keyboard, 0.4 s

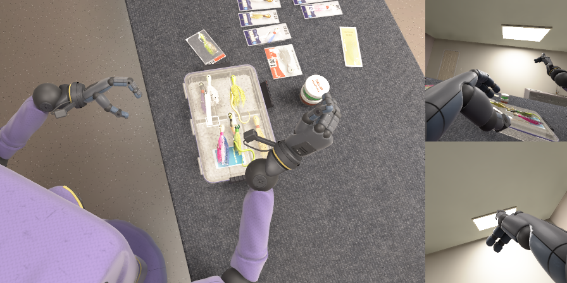R 264 621 314, 50 -15 86, 41 -83 -39, 0, tips 44 84 67, 26 41 107, 7 41 107. L -160 832 402, 85 39 -37, -53 50 -68, 48, tips 16 -9 106, 26 -72 106, 7 -72 106. Camera 1000, 6 94 34, 100 -6 0

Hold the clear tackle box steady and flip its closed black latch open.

R> a1 f42 s5 k10 q10 l8 L> d31 f13 s11 i8 q1 j4
